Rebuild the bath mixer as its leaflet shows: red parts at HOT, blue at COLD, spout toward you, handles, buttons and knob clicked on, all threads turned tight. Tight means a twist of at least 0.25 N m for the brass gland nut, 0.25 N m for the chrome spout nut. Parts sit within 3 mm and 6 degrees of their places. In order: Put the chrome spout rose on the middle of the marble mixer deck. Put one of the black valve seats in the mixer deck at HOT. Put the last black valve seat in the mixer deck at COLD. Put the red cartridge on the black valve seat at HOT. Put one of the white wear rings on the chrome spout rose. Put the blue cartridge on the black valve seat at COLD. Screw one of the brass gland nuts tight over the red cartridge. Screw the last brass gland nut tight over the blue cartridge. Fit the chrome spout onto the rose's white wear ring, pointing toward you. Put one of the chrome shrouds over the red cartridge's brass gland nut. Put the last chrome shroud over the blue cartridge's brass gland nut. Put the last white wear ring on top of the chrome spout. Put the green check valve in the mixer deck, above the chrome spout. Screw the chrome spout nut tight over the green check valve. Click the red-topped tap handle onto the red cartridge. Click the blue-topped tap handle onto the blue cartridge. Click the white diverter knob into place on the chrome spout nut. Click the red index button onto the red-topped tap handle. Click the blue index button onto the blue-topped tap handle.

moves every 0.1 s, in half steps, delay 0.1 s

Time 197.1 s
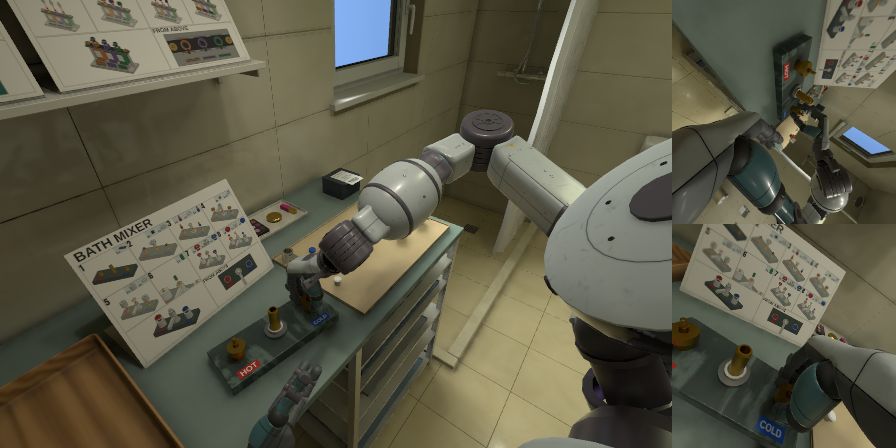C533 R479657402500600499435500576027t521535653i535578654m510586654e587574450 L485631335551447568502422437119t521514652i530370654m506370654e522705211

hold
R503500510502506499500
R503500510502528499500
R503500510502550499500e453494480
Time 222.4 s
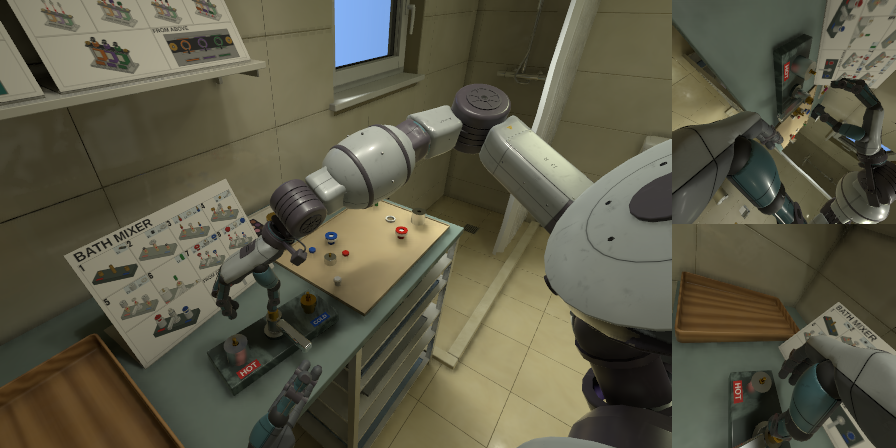C533 R457636384500600499400499493061t521517653i534599655m509598655e581557442 L485631335551447568502422437119t521514652i530370654m506370654e522705211

R581508584
R582510585501504497500e600520539
R582510585502504499500e603512531
R581508584502506499500e605514527
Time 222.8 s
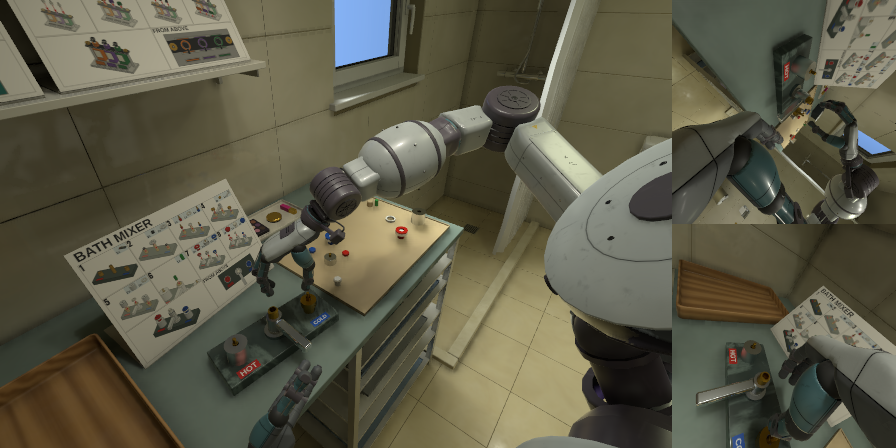C533 R474638401500600499400500496060t521517653i534599655m509598655e603561450 L485631335551447568502422437119t521514652i530370654m506370654e522705211

R581510584e604522524
R581510584499504498500e606542525
R581510584499504498500e608560524
R582510585499506498500e603554515
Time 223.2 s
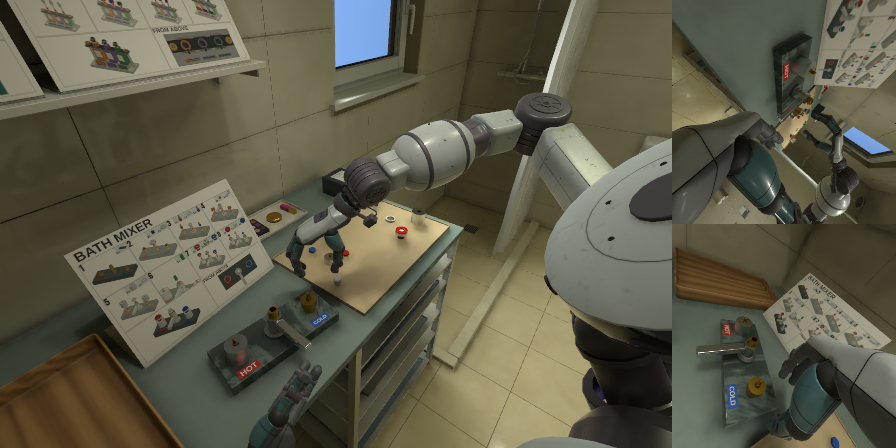C533 R491639418499600499400499500060t521517653i534599655m509598655e625569455 L485631335551447568502422437119t521514652i530370654m506370654e522705211

R582510585501506497500e603538506
R581508584e599532499
R581510584501504497500e595534495
R580510586500506500500e596532489
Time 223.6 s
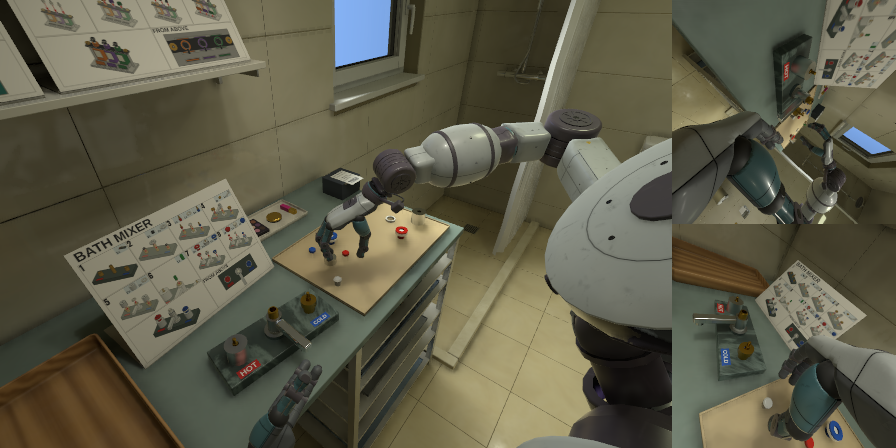C533 R508641435500600499400500503060t521517653i534599655m509598655e646577455 L485631335551447568502422437119t521514652i530370654m506370654e522705211

R580508586500506500500e592526485
R581508584
R581508584501504497500
R581510584501506497500
